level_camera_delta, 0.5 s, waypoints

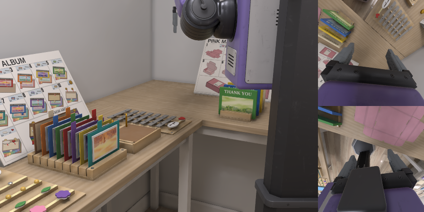R 566 86 1273, 0 100 0, 100 0 2, 94. L 114 90 1432, 0 100 0, -100 0 -2, 94. Base. Camera 400, 0 26 97, 100 -1 0

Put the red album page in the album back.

R499501502500500500500 L498502501500500500500 B500500602
